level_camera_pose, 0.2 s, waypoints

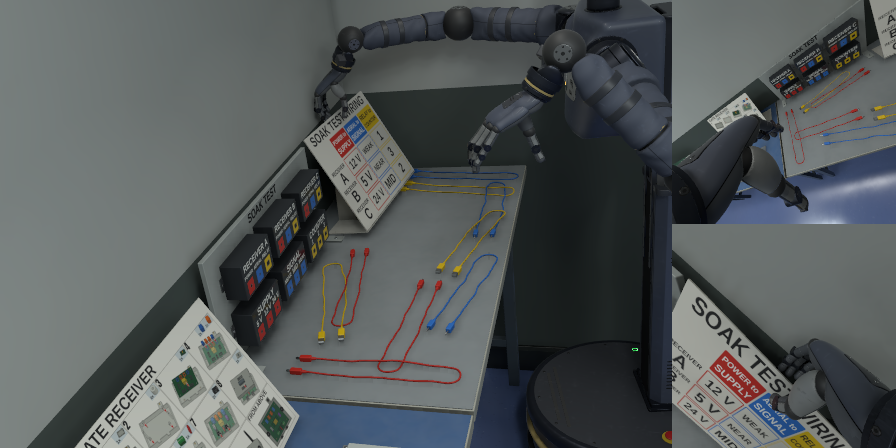R -104 676 2140, 16 99 -3, -97 16 18, 35, tips 15 22 124, 21 72 126, 4 72 125, -13 73 122, -28 75 109. L 238 559 1355, 0 100 0, 100 0 -10, 96, tips 15 12 123, 21 -106 124, 4 -106 125, -13 -107 122, -28 -104 102. Base. Camera 953, -6 43 90, 99 15 0
R474669785516599497403516518035t500500500i500500500m500500500r500500500l500500500 L560640589500600500600500490096t500500500i500500500m500500500r500500500l500500500 B500500500

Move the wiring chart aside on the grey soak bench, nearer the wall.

R476673784516599498403516517035m500501500
